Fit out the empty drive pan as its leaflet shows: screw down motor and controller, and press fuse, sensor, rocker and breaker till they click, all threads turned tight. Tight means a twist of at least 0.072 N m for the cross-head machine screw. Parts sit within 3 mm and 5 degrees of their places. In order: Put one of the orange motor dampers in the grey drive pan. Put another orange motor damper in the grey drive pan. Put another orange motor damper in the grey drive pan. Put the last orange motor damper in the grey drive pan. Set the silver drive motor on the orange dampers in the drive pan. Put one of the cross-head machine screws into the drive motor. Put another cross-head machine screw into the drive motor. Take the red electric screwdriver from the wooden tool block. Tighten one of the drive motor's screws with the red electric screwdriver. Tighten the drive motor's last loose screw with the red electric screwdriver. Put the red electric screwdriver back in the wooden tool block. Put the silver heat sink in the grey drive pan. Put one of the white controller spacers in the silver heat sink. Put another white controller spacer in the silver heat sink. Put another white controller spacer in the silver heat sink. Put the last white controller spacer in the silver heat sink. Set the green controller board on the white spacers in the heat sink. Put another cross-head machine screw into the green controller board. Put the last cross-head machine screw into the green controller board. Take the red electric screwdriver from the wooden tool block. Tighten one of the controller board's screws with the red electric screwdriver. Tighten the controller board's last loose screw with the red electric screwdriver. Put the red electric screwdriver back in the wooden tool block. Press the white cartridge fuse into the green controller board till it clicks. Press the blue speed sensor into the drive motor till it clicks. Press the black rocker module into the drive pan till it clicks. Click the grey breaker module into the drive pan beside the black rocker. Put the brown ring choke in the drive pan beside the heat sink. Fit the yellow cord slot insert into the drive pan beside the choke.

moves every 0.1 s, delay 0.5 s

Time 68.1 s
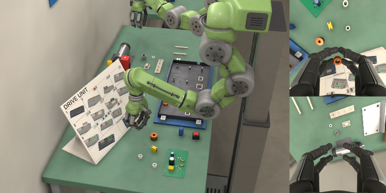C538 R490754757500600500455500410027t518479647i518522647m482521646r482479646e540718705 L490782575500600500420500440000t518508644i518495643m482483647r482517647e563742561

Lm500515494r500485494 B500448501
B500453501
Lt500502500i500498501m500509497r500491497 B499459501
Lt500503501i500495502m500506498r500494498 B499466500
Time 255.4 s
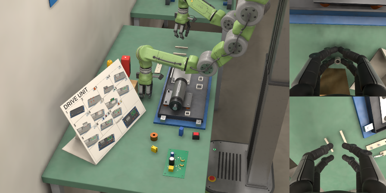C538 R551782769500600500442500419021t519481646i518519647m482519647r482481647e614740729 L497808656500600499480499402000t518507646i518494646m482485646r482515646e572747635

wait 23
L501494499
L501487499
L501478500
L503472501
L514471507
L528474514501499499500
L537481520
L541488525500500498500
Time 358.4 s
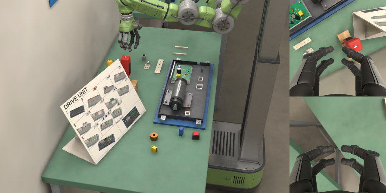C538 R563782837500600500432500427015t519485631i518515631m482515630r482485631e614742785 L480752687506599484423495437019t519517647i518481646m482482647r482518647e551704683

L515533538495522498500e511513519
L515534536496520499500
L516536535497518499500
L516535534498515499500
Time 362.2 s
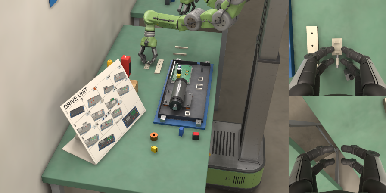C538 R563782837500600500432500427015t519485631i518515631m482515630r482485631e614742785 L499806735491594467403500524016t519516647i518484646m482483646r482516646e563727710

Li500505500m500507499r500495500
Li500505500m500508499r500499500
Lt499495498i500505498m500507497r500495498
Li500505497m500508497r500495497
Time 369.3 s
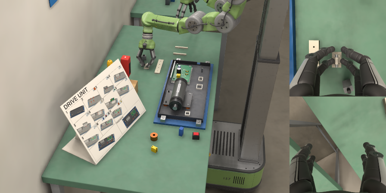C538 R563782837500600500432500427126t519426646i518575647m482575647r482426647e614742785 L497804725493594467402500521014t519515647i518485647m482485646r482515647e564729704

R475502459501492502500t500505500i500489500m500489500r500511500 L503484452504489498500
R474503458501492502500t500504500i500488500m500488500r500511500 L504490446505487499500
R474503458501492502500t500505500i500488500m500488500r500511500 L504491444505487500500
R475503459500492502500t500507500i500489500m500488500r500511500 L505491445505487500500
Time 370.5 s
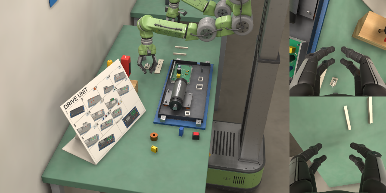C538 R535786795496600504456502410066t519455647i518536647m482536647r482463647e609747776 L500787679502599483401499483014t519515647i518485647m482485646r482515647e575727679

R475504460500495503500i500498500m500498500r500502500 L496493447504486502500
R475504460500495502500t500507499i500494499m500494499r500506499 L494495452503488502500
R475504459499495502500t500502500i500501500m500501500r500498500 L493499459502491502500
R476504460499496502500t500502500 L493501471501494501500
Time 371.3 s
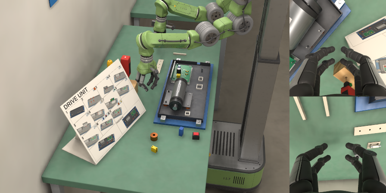C538 R511791756489599504473501404040t519470646i518526646m482526646r482474646e592745767 L498781632500600500417500445014t519515647i518485647m482485646r482515647e569723661

R483503473499498502500
R488502481499498501500
R492500489499499501500
R497500496
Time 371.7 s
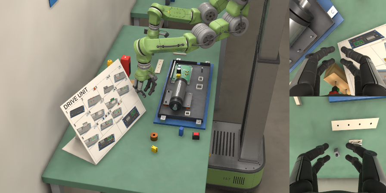C538 R502793740488599505478502403043t519470647i518529647m482529646r482470647e581740759 L496782627500600500419500442014t519515647i518485647m482485646r482515647e567723659

hold
hold
hold
hold
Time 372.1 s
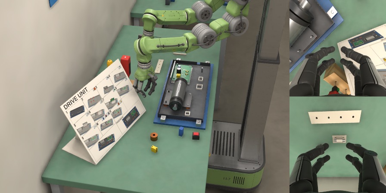C538 R495795729487599504480501402044t519470647i518530647m482530646r482470647e575736754 L496781627500600500419500442014t519515647i518485647m482485646r482515647e567723659

hold
hold
hold
R502499503 L502499503
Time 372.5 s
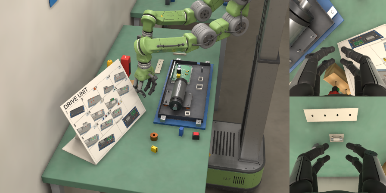C538 R494795728486599503480501402044t519470647i518530647m482530646r482470647e575736754 L496781627500600500419500442014t519515647i518485647m482485646r482515647e567723659

hold
hold
R501499501
hold
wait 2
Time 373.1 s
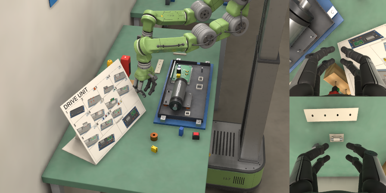C538 R494795729486599503480501402044t519470647i518530647m482530646r482470647e575736754 L496782627500600500419500442014t519515647i518485647m482485646r482515647e568723659

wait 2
R501506501499499500500e499506501
R501514501
R501519501
R501518501
R502516501
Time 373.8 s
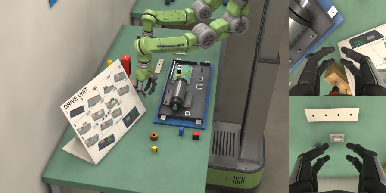C538 R494795729486599503480501402044t519470647i518530647m482530646r482470647e575736754 L496782627500600500419500442014t519515647i518485647m482485646r482515647e567723659

R501510501
hold
hold
hold
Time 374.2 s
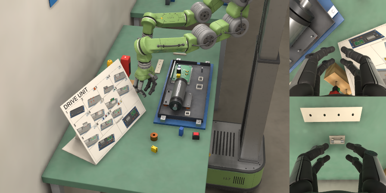C538 R494802729487599502481500402044t519470647i518530647m482530646r482470647e575739754 L496781627500600500419500442014t519515647i518485647m482485646r482515647e567724659

hold
Rt500506500i500495500m500495500r500506500
Rt500511500i500489500m500489500r500511500
Rt500512500i500488500m500488500r500512500
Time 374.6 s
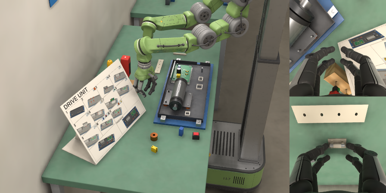C538 R494806729486599502481500402044t519470647i518530647m482530646r482470647e575739754 L496782627500600500419500442014t519515647i518485647m482485646r482515647e567724659

Rt500504498i500494498m500494498r500506498
Rt500511495i500482493m500487494r500513494
Rt500519491i500471487m500478489r500522489
Rt500521491i500470487m500479490r500521490
Rt500524491i500468486m500485493r500515493
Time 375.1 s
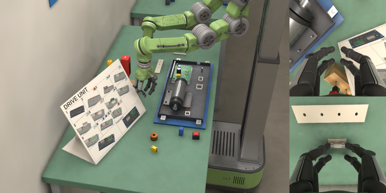C538 R494805729486599502481500402034t519476648i518526648m482521647r482479647e575739754 L496782627500600500419500442014t519515647i518485647m482485646r482515647e567724659

Rm500489496r500511496
hold
Rr500511495
R501496501
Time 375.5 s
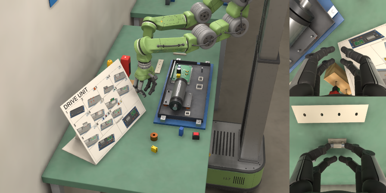C538 R494806729486599502481500402032t519477646i518524646m482506640r482494640e575739754 L496782627500600500419500442014t519515647i518485647m482485646r482515647e567724659

R501490501
R503481500500498500500
R505471499500495500500
R512470496500487500500
R522475492500474500500
R529482490500466500500
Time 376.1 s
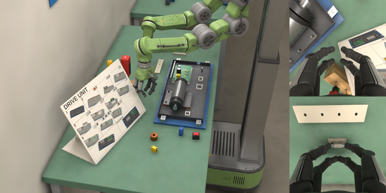C538 R494803729486599502482500402032t519477646i518524646m482506641r482494641e575739754 L496782627500600500419500442014t519515647i518485647m482485646r482515647e567724659

R530487489500463499500
R531490488501463499500
R531491488501463499500
R531493488501462499500
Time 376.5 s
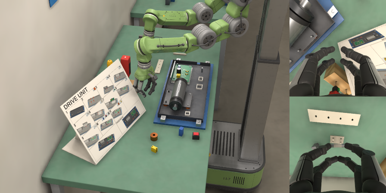C538 R500791726485599498509500400032t519477646i518524646m482506641r482494641e580740755 L496782627500600500419500442014t519515647i518485647m482485646r482515647e567724659

R530494489500462499500
R531494488500463499500
R531494488500463499500
R530495488501463499500
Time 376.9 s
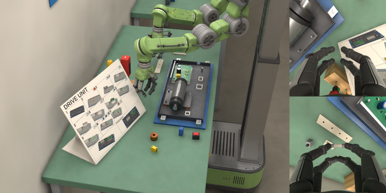C538 R512787722488599493555501416032t519477646i518524646m482506641r482494641e588743757 L496782627500600500419500442014t519515647i518485647m482485646r482515647e567724659

R530496489501464499500
R530497488500463499500
R528498488500463500500
R528499488500463500500
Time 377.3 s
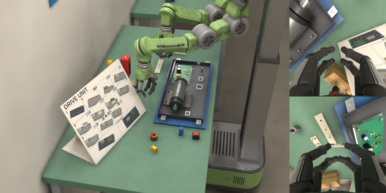C538 R526784716495599488594501465032t519477646i518524646m482506641r482494641e595744757 L496782627500600500419500442014t519515647i518485647m482485646r482515647e567724659

R528501488500463499500
R526503488500463499500
R525504487499464499500
R523506487499464500500
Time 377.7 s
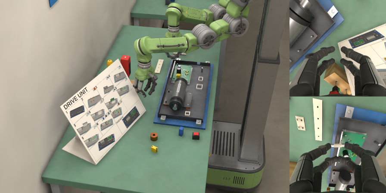C538 R537784711501599488599501513032t519477646i518524646m482506641r482494641e600742757 L496782627500600500419500442014t519515647i518485647m482485646r482515647e567724659

R521510487499463500500
R518512487500465499500
R514513488500469499500
R509512490499476500500
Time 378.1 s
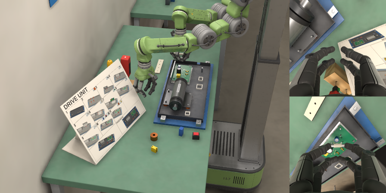C538 R549785705508599490577500563032t519477646i518524646m482506641r482494641e604741757 L496782627500600500419500442014t519515647i518485647m482485646r482515647e567724659

R505509494499484500500
R503505498499491500500
hold
hold
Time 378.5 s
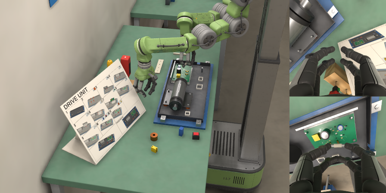C538 R556790699513599496535500594032t519477646i518524646m482506641r482494641e605739754 L496782627500600500419500442014t519515647i518485647m482485646r482515647e567724659

R501499500
hold
hold
hold
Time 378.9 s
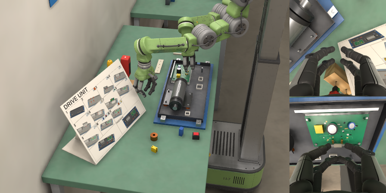C538 R558793698513599497519501598032t519477646i518524646m482506641r482494641e605740753 L496782627500600500419500442014t519515647i518485647m482485646r482515647e567724659

hold
hold
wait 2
R501500501
R501503501500499500500
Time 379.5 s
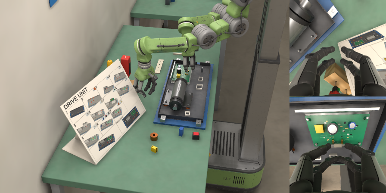C538 R558793697513599497520501598032t519477646i518524646m482506641r482494641e605740753 L496782627500600500419500442014t519515647i518485647m482485646r482515647e567724659

R501504501
R501505501
R501505501
R501504501
R502504501
R502505501
R502505502
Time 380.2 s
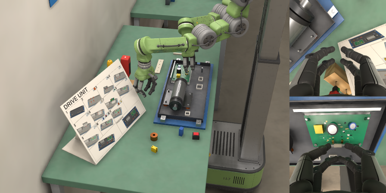C538 R558794697514599497519501598032t519477646i518524646m482506641r482494641e605740753 L496782627500600500419500442014t519515647i518485647m482485646r482515647e567724659

R502504502
R502505502
R502504502
hold
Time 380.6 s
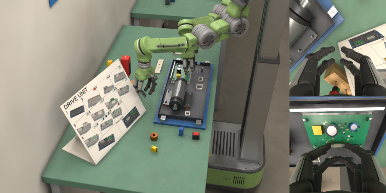C538 R558797697514599497519501598032t519477646i518524646m482506641r482494641e605741753 L496782627500600500419500442014t519515647i518485647m482485646r482515647e567724659

hold
hold
R502504503
R503505503
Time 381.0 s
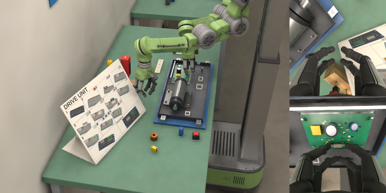C538 R558797697513599496519501598032t519477646i518524646m482506641r482494641e605741753 L497782627500600500419500442014t519515647i518485647m482485646r482515647e567724659

R503507503
R503507503
R503506503
hold
R503506502
hold
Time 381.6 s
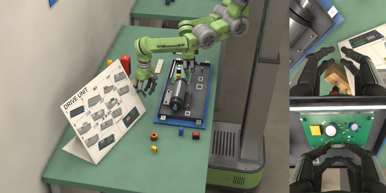C538 R558798698513599496519501598032t519477646i518524646m482506641r482494641e605742753 L496782627500600500419500442014t519515647i518485647m482485646r482515647e567724659

hold
R501501501
R500498500
R500498500
Rt500517494i500475491m500491496r500509496
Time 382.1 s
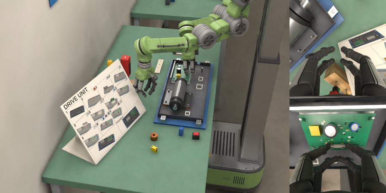C538 R558799698512599496519501598032t519477646i518524646m482506641r482494641e606742753 L496782627500600500419500442014t519515647i518485647m482485646r482515647e567724659

Rt500506499i500491498m500497499r500503499
Rt500499500i500500499m500501500r500499500
Rt500499500i500501500m500501500r500499500
Rt500498500i500501500m500502500r500498500
Rt500498500i500501500m500502500r500498500
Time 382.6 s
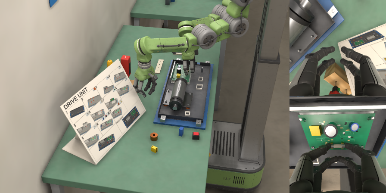C538 R558798698513599497519501598032t519477646i518525646m482506641r482494641e605742753 L496782627500600500419500442014t519515647i518485647m482485646r482515647e567724659

Rt500495500i500504500m500508501r500492501
Rt500496500i500504500m500515504r500485504
Rt500499500m500516504r500484504
Ri500500501m500512503r500488503
Ri500498500m500507502r500493502
Ri500497500m500504501r500496501
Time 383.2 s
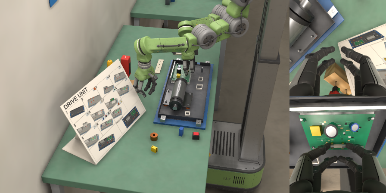C538 R558798697514599497519501598040t519473647i518529646m482510642r482490642e605741753 L496782627500600500419500442014t519515647i518485647m482485646r482515647e567724659

hold
Rm500502500r500498500
hold
R501498500 L502498500t500503500i500497500m500497500r500503500
